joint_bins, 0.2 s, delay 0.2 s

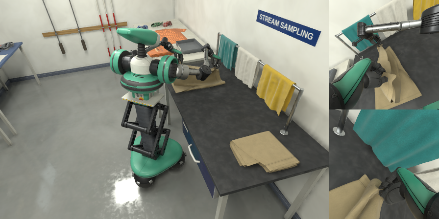R joints 66 40 -44 72 21 -97 55, 624 -403 943, -16 -14 -98, 68 -73 -1, 0, tips 16 34 123, 22 47 125, 3 46 125, -12 46 122, -27 49 109. L joints 78 16 -62 109 66 -80 38, 401 -127 1046, -16 -13 -98, -65 76 0, 0, tips 15 -47 124, 19 -63 125, 4 -60 127, -12 -55 123, -27 -55 109. Torso joints 251. Base. Camera -1095 -776 1830, 69 38 -62, 44 -90 -7

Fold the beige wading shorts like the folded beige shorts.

128 128 128 128 128 128 128 0 128 128 128 128 128 128 128 128 128 128 128 128 128 128 128 128 128 128 128 128 128 128 0 128 128 128 128 128 128 128 128 128 128 128 128 128 128 128 128 128 128 128
